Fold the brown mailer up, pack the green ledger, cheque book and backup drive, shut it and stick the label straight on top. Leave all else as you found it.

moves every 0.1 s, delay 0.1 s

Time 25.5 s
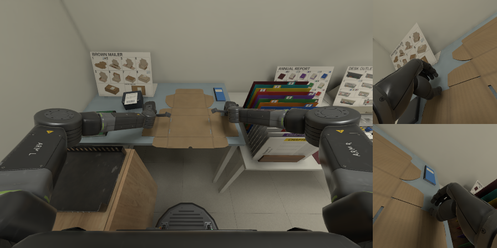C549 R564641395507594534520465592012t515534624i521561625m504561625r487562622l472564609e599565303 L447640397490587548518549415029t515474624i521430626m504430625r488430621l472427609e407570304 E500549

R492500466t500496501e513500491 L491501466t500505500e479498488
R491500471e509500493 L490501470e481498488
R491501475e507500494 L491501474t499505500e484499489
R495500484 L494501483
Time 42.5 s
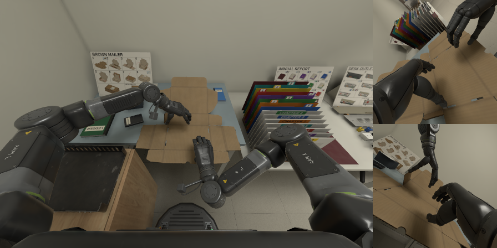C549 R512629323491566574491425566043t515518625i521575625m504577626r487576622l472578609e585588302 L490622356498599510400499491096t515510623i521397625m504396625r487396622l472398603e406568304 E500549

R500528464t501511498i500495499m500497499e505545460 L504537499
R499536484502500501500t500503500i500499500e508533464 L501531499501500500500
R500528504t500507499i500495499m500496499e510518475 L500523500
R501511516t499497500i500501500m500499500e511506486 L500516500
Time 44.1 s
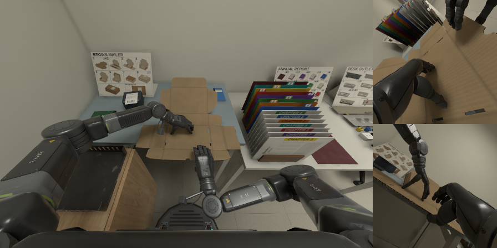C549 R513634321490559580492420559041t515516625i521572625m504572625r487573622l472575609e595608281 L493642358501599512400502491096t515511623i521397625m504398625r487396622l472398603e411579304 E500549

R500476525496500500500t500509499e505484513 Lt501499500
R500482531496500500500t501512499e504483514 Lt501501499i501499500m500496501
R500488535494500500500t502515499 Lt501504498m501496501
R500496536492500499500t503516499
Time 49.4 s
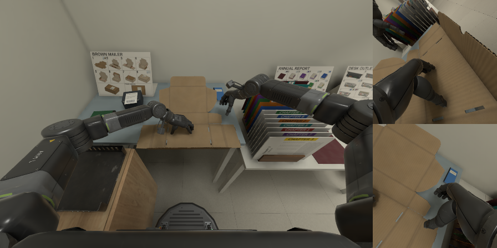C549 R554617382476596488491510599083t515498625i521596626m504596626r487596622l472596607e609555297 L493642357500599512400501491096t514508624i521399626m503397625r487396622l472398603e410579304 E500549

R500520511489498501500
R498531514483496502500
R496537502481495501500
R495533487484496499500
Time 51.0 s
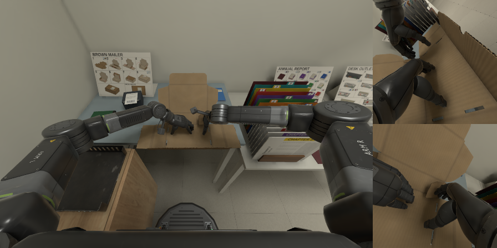C549 R524633362485599499516503599082t515498625i521595625m504596626r487596622l472596607e598561305 L493642358500599512400501490096t514508624i521399626m502396625r487396622l472398603e411579304 E500549

R492507505
hold
hold
Ri500501501
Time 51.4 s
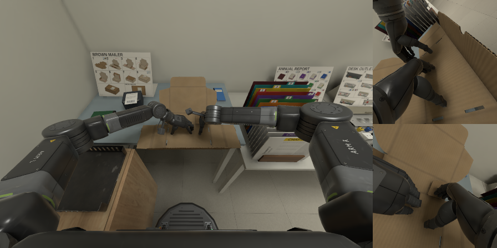C549 R521637364485599499515504599082t515498625i521594625m504596626r487596622l472596607e593564307 L493642358500599512400501491096t514508624i521399626m502396625r487396622l472398603e411579304 E500549

hold
R504495496i500502500
R512487490
R519480488
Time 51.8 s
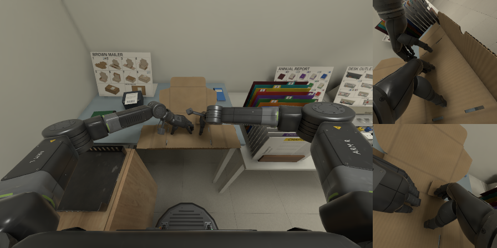C549 R521636363484599499515504599083t515498625i521595626m504596626r487596622l472596607e594564307 L493642358500599512400501491096t514508624i521399626m502396625r487396622l472398603e411579304 E500549

R525477489501499500500e526484486
R524473490504496499500e527482484
R518466489509491497500e527482482
R519467487511488496500t501501500i500499500e528485478
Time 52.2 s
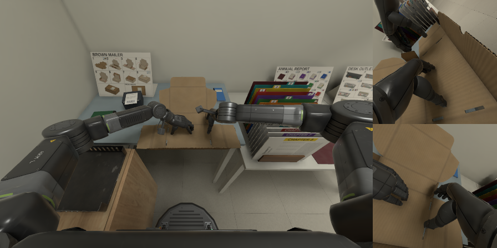C549 R531625358485599503512499599083t515498625i521596625m504596626r487596622l472596607e604558301 L493642358500599512400501491096t514508624i521399626m502397625r487396622l472398603e411579304 E500549

R528476485509489497500t501506501i500496501m500499500e534487470
R541491482505491499500t501500500i500499500m500500499r500499500l500501500
R551502480501492500500t500505501i500497501m500498500
R553510477498494502500t500498499i500501499l500499500
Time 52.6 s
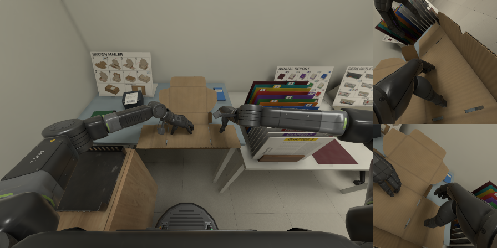C549 R542617353488598512497487599078t515501625i521594626m504595626r487596622l472596607e618553289 L493642358500599512400501491096t514508624i521399626m502396625r487396622l472398603e411579304 E500549

R549514472498495503500t500502500i500499500r500499500l500499500
R537518464500496503500t500509500i500496500m500497500
R523523455502499503500t500501500i500499500m500499500
R510521460502500503500t500497499i500501499m500501499l500498501
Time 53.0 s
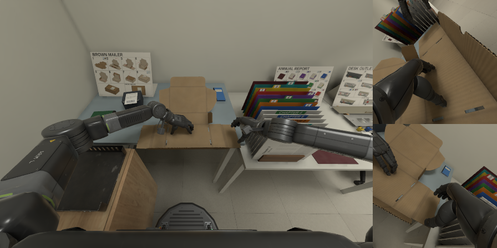C549 R563624339483598511490487599071t515506625i521592626m504593626r487595622l472595607e632555266 L493642358500599512400501490096t514508624i521399626m502397625r487396622l472398603e410579304 E500549

R502510480m500502500
R499502496i500502500
Rt500498500l500501500
hold
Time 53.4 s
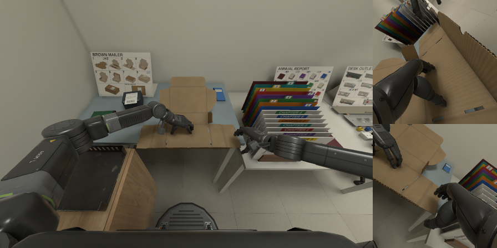C549 R565628331481597512490486598079t515500624i521594625m504594625r487595622l472593608e635557256 L493642358500599512400501490096t514508624i521399626m502397625r487396622l472398603e410579304 E500549

Rl500502499
R500501497
R499507482502501500500
R498514466504501501500
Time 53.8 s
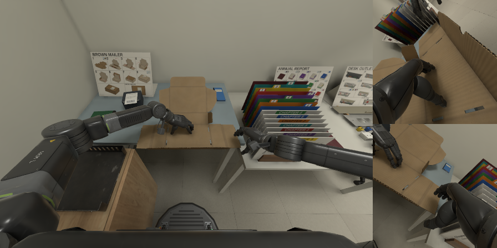C549 R565628330481597513491485598080t515499624i521594626m504594626r487595622l473593608e635557256 L493642358500599512400501490096t514508624i521399626m502397625r487396622l472398603e410579304 E500549

R497517457506501502500
R496518457507501502500
R486521467510502502500
R475524479513502502500
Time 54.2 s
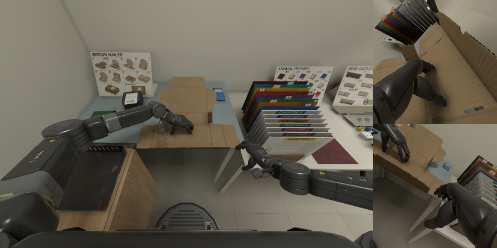C549 R564636313479595522493476597080t515499624i521594626m504594626r487595622l473592608e637558247 L492642358500599512400501490096t514508624i521399626m502397625r487396622l472398603e410579304 E500549

R469527496514502502500
R471527514512502502500
R479512530503504501500
R488491539493506499500e489500531
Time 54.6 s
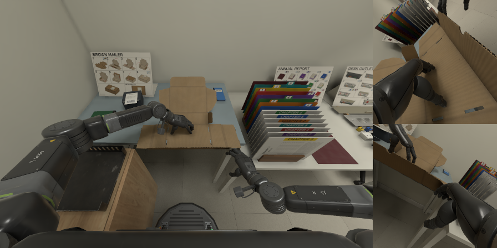C549 R552647314477589539497460591080t515499624i521594626m504594626r487595622l473592608e632573258 L493642358500599512400501490096t514508624i520399626m502397625r487396622l472398603e410579304 E500549

R486477540486507499500e487487537
R477474537481509499500
R467478528480507500500
R459483518482503500500
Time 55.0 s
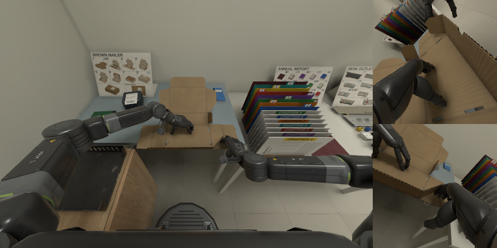C549 R545639329482596521508480598079t515499624i521593626m504594626r487595622l473592608e625572274 L493643358500599512400501490096t514508624i521399626m502397625r487396622l472398603e410579304 E500549

R457491506485500500500
R459497495487499501500e470500534
R468501487490498501500i500501499e475501524
R476504483492498500500
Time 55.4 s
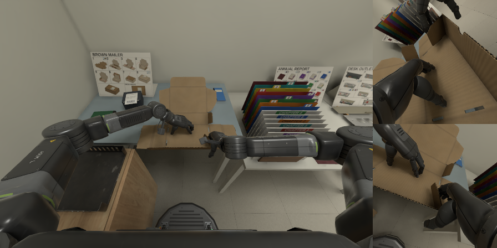C549 R528636329481598501509501600080t515499624i521594626m504594626r487595622l473592608e613570291 L493643358500599512400501490096t514508624i521399626m502396625r487396622l472398603e411579304 E500549

R485504486495499500500
hold
Ri501499501
hold
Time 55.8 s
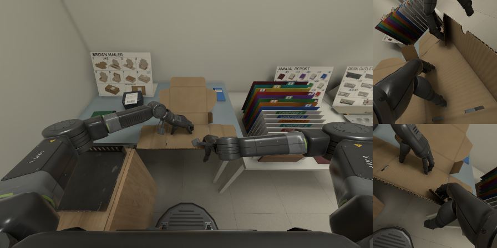C549 R523637325481598495508507599080t515499624i521595625m504594626r487595622l473592608e608572296 L493642358500599512400501490096t514508624i521399626m502396625r487396622l472398603e411579304 E500549

hold
Ri500498500
hold
hold
hold
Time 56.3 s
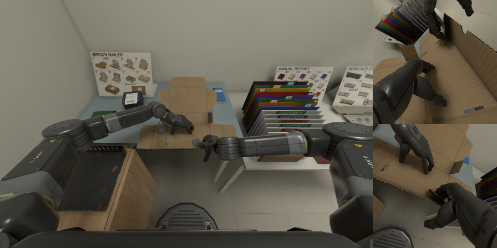C549 R523637325481598495508507599080t515499624i521594625m504594626r487595622l473592608e608572295 L493642358500599512400501490096t514508624i521399626m502396625r487396622l472398603e411579304 E500549

R501499501
R509496509503500500500
R518491518507501500500t500501500i500498500r500498500l499502499
R520482515509500498500i500499500m500499500r500499500l499503499
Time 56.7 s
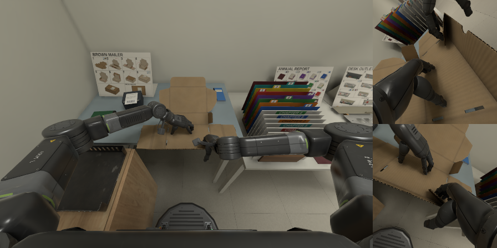C549 R524637326481598496507505600080t515499624i521594625m504594626r487595622l473592608e609571295 L493642358500599512400501490096t514508624i521398626m502396625r487396622l472398603e411579304 E500549

R517474507510498497500t500502500i500499500m500498500r500499500l499503499
R515469501511496497500t500504501i500497501m500499500e516483488
R515469499511496497500t500502500i500498500m500498500r500498500l500499500 L498507497
R516474498510496497500t500503500i500497500m500499500 L498495497
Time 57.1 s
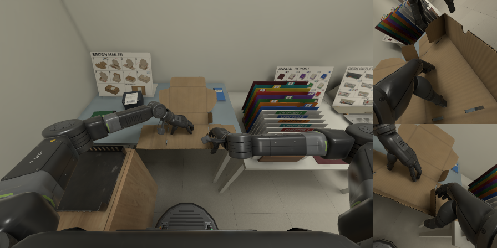C549 R531629331483598508506493600077t515501624i521593625m504593626r487594622l472594607e616566289 L493642358500599512400501491096t514508624i521399626m502396625r487396622l472398603e410579304 E500549

R519481499509496497500t500509500i500495500m500498500r500495500l500496502 L500482496498501501500t501501500
R522490500509497497500t500502500i500497500m500496500r500497500 L512474496498504494500t501502500i501498500m501500500l500499500
R525497501509498497500t500505500i500496500m500498500r500494500l500495501 L524474495497507486500t500502499i500497499m500498500r501498500l500499499
R527501502509499498500t500516499i500490500m500494500r500495500 L531478493497509482500t500505498i500494498m500495499r501495499l500496497
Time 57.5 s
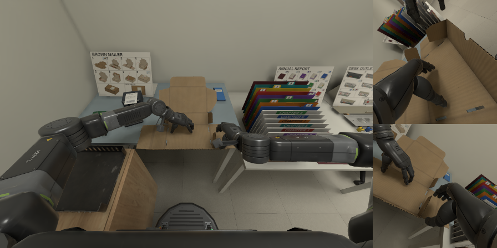C549 R539619331487597521500478598067t515507625i521588625m504591626r487590622l472591608e623562280 L493638356500599510400501491096t515509624i521398625m504397626r487396622l472398603e410577304 E500549

R527502502509499498500t500502500i500496500m500496500l500495500 L531481494497509481500t500501500i500498500m500498500r500499500l500498499
R527505501510499497500t500501500i500497500m500495500r500495500l500496500 L533485494497508482500t500505498i500495498m500495498r500495498l500495497e519516501
R527509501512499496500t500499500i500498500m500495500r500495500l500495500 L534492495497507485500m500496498
R528515499516500495500i500497500m500495500r500495500 L536505497498504491500i500496498l500496498
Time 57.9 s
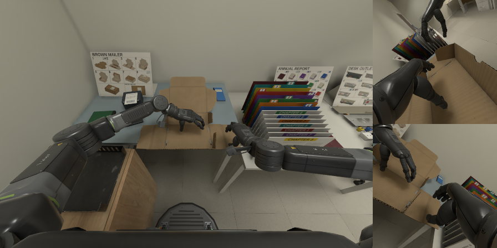C549 R552620333490593536496464593055t515513625i521581625m504585626r487584622l472584609e630562268 L509629354529596503404529505096t515512623i521394624m504393625r487392621l473397603e416584304 E500549

R528523497519502494500i500495500m500495500r500495500l500496500e504513483 L535518499i500499499r500499499l499496498
R525531495522502492500t500503500m500495500e499519494 L522520499l499497498
R521536495522502491500t500508499i500496499m500498499e493526504 L507517499
R512539496519502491500t501516497i500492499m500496499e487532512 L498516500l499498499
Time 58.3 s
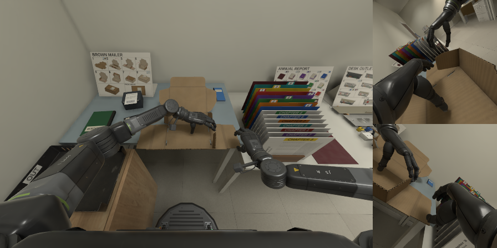C549 R563627333497583555494445583048t515516625i521577626m504580626r487578622l472580609e632567261 L522633353537593500407537508096t515516621i521390622m504389623r488389620l472393600e428590305 E500549

R504537498515502493500t500499500i500501500m500498500e484533515 L498514499
R500523499508501496500 L498511499
R500509500503501498500t499491501 Ll501500500
Ri500501500 Ll500501500
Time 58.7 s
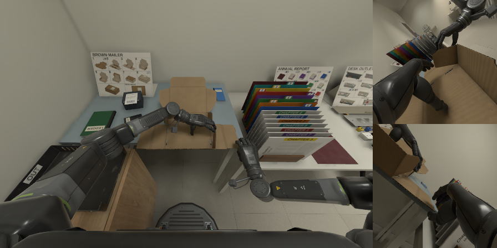C549 R568643333507566574488426567040t516521624i521575625m504576625r487577622l472579609e627579266 L523637354536593501407536507096t515517621i521390622m504389623r488389619l471391599e429591305 E500549

hold
hold
hold
R499499501
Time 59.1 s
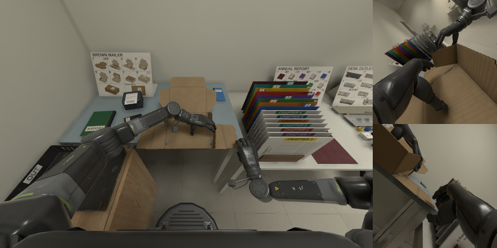C549 R568643333508566575489426566044t515517624i521576625m504576625r487577622l472579609e626580266 L523637354534594501406534507096t515516621i521390622m504389623r488389619l472392599e429590306 E500549

Lt500500499
R499499501
hold
R499499501 L497509499
hold
R499499510 Lt500500501
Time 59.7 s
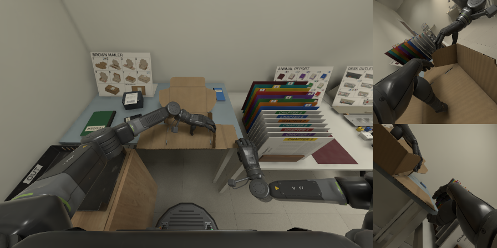C549 R568643333508566575489426566044t515517624i521576625m504576625r487577622l472579609e626580266 L523638354534594501406534507096t515516620i521390622m504389623r488389619l472392599e429590305 E500549

R498499527500501500500
R497488531500500502500t500499500i500502500m500502500r500501500l500501500
R497467520499497505500e508480498
R494452508499496507500t500498500r500502500l500502500e514472490
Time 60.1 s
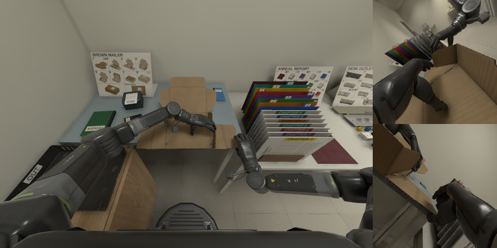C549 R568642341508566575490426566045t515517624i521576625m504576625r487577622l472579609e625580269 L523637354535594501406534507096t515516621i521390622m504389623r488389619l472392599e429590305 E500549

R488448503500497507500l500501500e511476491
R482454503500500512500t500497500i500504500m500504500r500504500l500504500
R480464505498504521500
R481474506497505525500t500496500i500506500m500506500r500505500l501503500 Lt501500500
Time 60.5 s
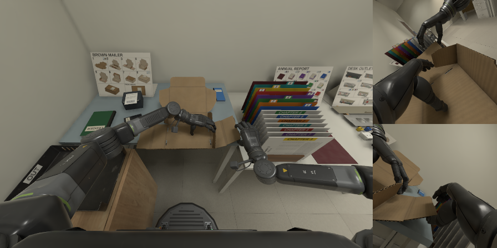C549 R564624343499567574494426567050t515513624i521578625m504578625r487579622l472581609e629570266 L523637354534594501406534507096t515516621i521390622m504389623r488389619l472392599e429590306 E500549

R481481505498504524500t500497500l500503500
R480488504499503520500t501496500i500505500m500505500r500505500l501502500
R479493503499502515500i500503500m500503500
R479495503t502498501e490506516
